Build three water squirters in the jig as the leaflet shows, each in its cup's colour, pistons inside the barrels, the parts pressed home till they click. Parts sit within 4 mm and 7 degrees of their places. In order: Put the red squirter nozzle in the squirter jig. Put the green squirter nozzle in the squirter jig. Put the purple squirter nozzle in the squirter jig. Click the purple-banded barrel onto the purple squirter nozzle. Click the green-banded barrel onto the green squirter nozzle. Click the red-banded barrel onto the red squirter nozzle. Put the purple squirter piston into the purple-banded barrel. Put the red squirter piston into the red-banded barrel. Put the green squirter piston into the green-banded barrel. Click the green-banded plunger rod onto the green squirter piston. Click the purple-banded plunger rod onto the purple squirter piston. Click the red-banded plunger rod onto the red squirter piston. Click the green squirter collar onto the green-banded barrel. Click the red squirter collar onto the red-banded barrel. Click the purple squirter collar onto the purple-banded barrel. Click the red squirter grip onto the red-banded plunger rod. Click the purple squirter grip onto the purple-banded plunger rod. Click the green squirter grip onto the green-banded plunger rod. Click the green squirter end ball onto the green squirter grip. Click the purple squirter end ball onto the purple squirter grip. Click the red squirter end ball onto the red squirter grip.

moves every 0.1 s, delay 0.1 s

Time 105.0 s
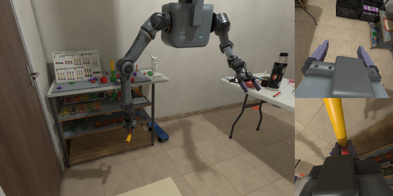C524 R464705527502599517401500512026e464560508 L673600497523562425404500471094e675544625

R500480500e500480500 L500481500e500481500
R500480500e501480500 L500481500e500480500
R500481499e501480501 L500481500e500480500
R501481499e501481501 L500481500e500481500
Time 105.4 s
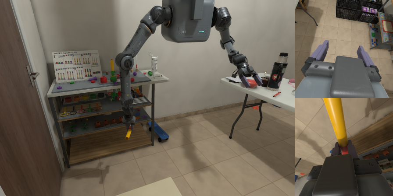C524 R464695527502599517401500512026e464551508 L673590497523562425404500471094e675535625

R500480500e500480500 L500479500e500480500
R500480501e500480500 L500480500e500480500
R500483500e503483501 L500483500e499482500
R500488500e506488503 L500488500e497485499
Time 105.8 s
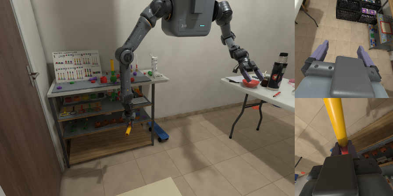C524 R464687527502599517401500512026e464542508 L673581497523562425404500471094e675526625

R500494500e505494502 L500494500e498492499
hold
hold
hold
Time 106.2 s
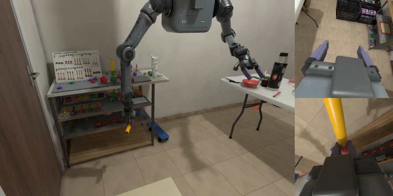C524 R464684527502599517401500512026e466539509 L673578497523562425404500471094e674522625

hold
R500498500
R500492501
R499485501499498500500
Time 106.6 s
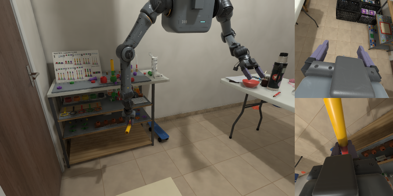C524 R464683527502599517401500512026e466539509 L673578497523562425404500471094e674522625

R496472502497493500500
R494461504494487500500
R492459507492481500500
R491463510490476499500e477471498
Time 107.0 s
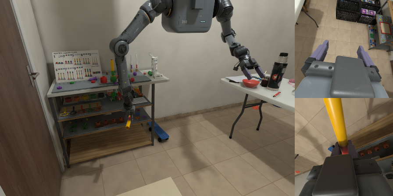C524 R463672528500599512400500501026e455528505 L673578497523562425404500471094e674522625

R491468512489474498500
R490472512489474497500e483483512
R489475514489474496500e485486517
R489476516489474495500e488489518
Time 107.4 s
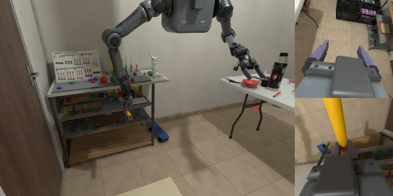C524 R459657532501600497407500463026e446517507 L673578497523562425404500471094e674522625

R490477517490473494500e490491517
R490478517491473493500e491492518
R489479518492474492500e493494516
R489480520492474491500
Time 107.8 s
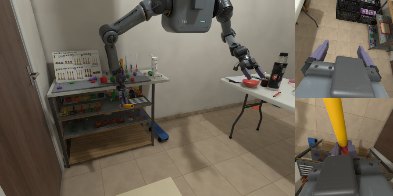C524 R454646540514598485429500429026e441513514 L673578497523562425404500471094e674522625

R489480520493473490500e496497513
R489479521495474490500e495495513
R488479521496474490500e495494512
R489480522496474490500
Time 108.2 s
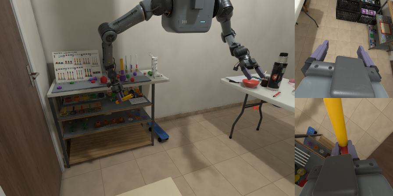C524 R449637548535593486463500407026e439511519 L673578497523562425404500471094e674522625

R489480523498474489500
R490480524499474489500
R488479524500474489500e498496503
R487479524501474489500e497494501
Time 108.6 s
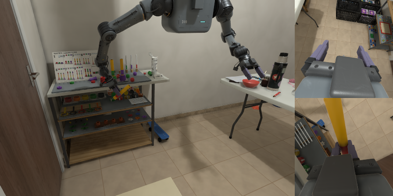C524 R444629557551586499498500400026e438510523 L673578497523562425404500471094e674522625

R486479524503474489500e497492496
R486479525504474490500e496488491
R486479525505474490500e496485485
R486479525506473490500e497485480
